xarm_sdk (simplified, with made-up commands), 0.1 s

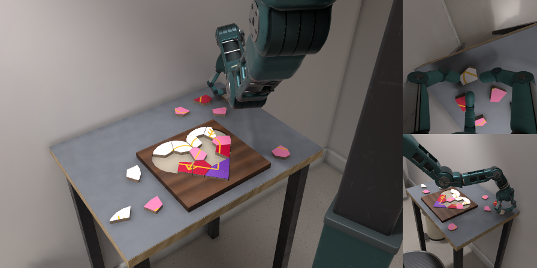R 421 -441 25, 0 0 -100, -35 94 0, 40, tips 0 -28 136, 25 14 136, -25 14 136. Base. Camera -137 568 731, 44 -66 -61, -83 -55 0
arm.set_servo_cartesian([420.9, -440.7, 25.3, 179.9, 0.0, -159.4])
arm.set_gripper_position(233)
arm.move_thumb(0.0, -28.4, 136.2)
arm.move_index(24.8, 14.3, 136.4)
arm.move_middle(-24.7, 14.3, 136.4)
base.move(0.0, 0.0, 0.0)

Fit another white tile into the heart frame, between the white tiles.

arm.set_servo_cartesian([420.6, -441.0, 22.6, 179.9, 0.0, -159.7])
arm.set_gripper_position(232)
arm.move_thumb(0.0, -28.7, 136.3)
arm.move_index(24.8, 14.8, 136.5)
arm.move_middle(-25.0, 14.4, 136.6)
base.move(-0.1, 0.0, 0.0)
